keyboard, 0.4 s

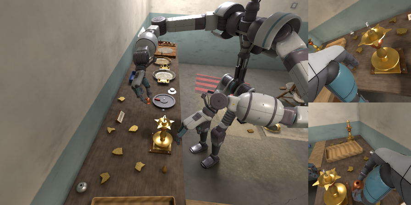R -22 590 796, 44 83 -35, -61 -1 -79, 13, tips 21 34 153, 23 79 155, 9 56 79. L 213 697 615, 0 100 0, 90 0 43, 119, tips 22 14 152, 30 -130 154, 6 -130 154. Base. Camera 839, 2 61 79, 100 -4 0

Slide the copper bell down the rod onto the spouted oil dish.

R> d61 r31 s79 q21 x13
